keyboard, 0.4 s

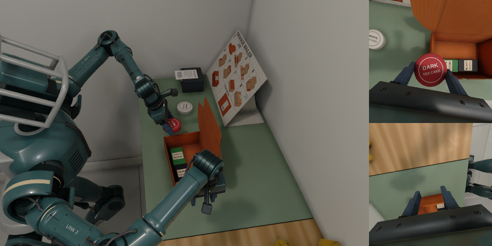R 61 809 472, -1 99 10, -98 1 -21, 50. L -51 862 845, 42 91 2, 3 1 -100, 73. Base. Camera 991, 0 71 70, 100 -1 0

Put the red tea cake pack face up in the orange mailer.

L> d45 r5 s81 q5 x3
